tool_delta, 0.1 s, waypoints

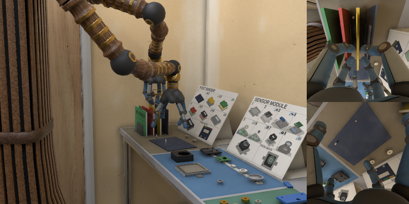R 99 409 1874, 0 100 0, 90 0 43, 128, tips 0 -110 179, 131 0 167, 0 38 181, -131 0 167. L 7 339 2140, 0 100 0, 44 0 90, 31, tips 0 25 179, 25 0 179, 0 -25 179, -25 0 179. Base. Camera 525, 0 16 99, 100 0 0

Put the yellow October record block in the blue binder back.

R500501501500500501483t500500500i500500500m500482492r500500500 L500499524500500499501t500500500i500500500m500500500r500500500 B500500500
